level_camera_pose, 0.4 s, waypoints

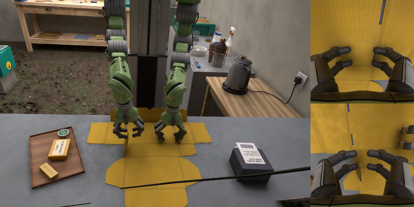R -68 618 711, 13 99 5, 99 -13 7, 20, tips 18 -18 130, 18 18 130, -18 18 131, -18 -19 132. L 109 673 762, 0 100 -7, 100 0 7, 46, tips 18 31 130, 18 -32 130, -18 -31 131, -18 31 131. Base. Camera 674, 3 54 84, 100 -6 0
R483655428513599505599487507020t500500500i500500500m500500500r500500500 L527668440500600493600500507046t500500500i500500500m500500500r500500500 B500500500

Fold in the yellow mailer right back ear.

R489659423505600493600496508020m500501500r500498499 L527673441500600493600500507076t500511506i500482507
